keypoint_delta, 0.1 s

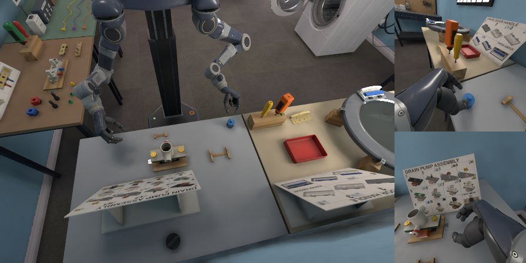R -324 713 394, 72 68 -12, -18 1 -98, 35, tips 14 22 124, 24 71 125, 6 72 125, -10 40 66, -21 39 59. L 213 774 584, 2 71 -71, -100 0 -2, 16, tips 15 -25 124, 15 -68 125, 6 -44 75, -10 -40 66, -21 -39 59. Base. Camera 863, 3 86 50, 100 -3 0

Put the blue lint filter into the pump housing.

R500500500501500504499500496t500500500i500501501m500501500r500501500l500500499 L500502499496499500505499500t500500500i500500500m500500500r500500500l500501500 B500500500
